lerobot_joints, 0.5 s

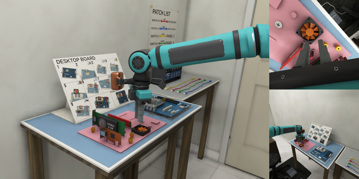R joints -13 14 92 -1 74 -42, 774 157 877, 0 -1 -100, -82 57 -1, 21. Base. Camera 331 849 1225, 54 -79 -28, -82 -57 6
{"j1.pos": -12.6, "j2.pos": 13.8, "j3.pos": 91.6, "j4.pos": -0.7, "j5.pos": 74.3, "j6.pos": -42.4, "grip.pos": 19, "forward.pos": 0.0, "left.pos": 0.0, "turn_left.pos": 0.0}

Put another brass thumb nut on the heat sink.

{"j1.pos": -16.1, "j2.pos": 14.0, "j3.pos": 91.5, "j4.pos": -0.2, "j5.pos": 74.0, "j6.pos": -58.3, "grip.pos": 19, "forward.pos": 0.1, "left.pos": -0.1, "turn_left.pos": 0.0}
